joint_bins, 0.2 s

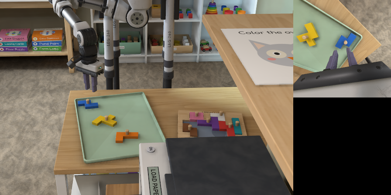R joints 89 107 -95 125 -79 76 67, 595 -175 94, 1 1 -100, -54 -84 -1, 28. Torso joints 573. Base. Camera 2071 99 903, -87 -3 -50, -3 100 1

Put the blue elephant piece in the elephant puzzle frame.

133 126 124 126 125 126 121 64 128 128 128 128
